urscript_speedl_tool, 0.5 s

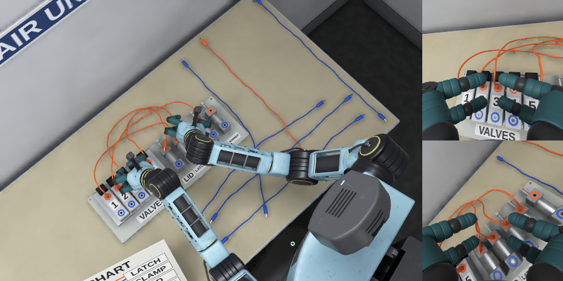R -151 1556 600, -26 72 65, 94 35 -1, 37, tips 19 -27 111, 19 27 111, -19 27 111, -19 -27 111. L -328 1552 442, -63 69 36, 66 22 72, 13, tips 19 15 109, 19 -15 109, -19 -15 109, -19 15 109. Base. Camera 1703, -4 94 33, 100 4 0

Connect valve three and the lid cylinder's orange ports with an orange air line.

speedl(in_tool([0.005, -0.002, 0.021, -0.35, -0.45, 0.16]), a=5) # right
rq_move(170) # right
set_thumb([0.000, 0.000, 0.000]) # right
set_index([0.000, 0.000, 0.000]) # right
set_middle([0.000, 0.000, 0.000]) # right
set_ring([0.000, 0.000, 0.000]) # right
speedl(in_tool([0.000, 0.000, 0.000, 0.00, 0.00, 0.00]), a=5) # left
rq_move(225) # left
set_thumb([0.000, 0.000, 0.000]) # left
set_index([0.000, 0.000, 0.000]) # left
set_middle([0.000, 0.000, 0.000]) # left
set_ring([0.000, 0.000, 0.000]) # left
set_base([0.000, 0.000, 0.000])
